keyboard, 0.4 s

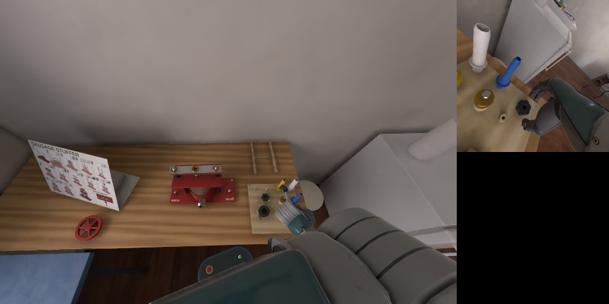R 309 789 166, -1 100 -1, 99 1 10, 50, tips 15 15 124, 24 79 126, 6 79 125, -10 40 66, -21 39 60. Base. Camera 839, 0 83 56, 100 0 0

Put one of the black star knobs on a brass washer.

> f1 w1
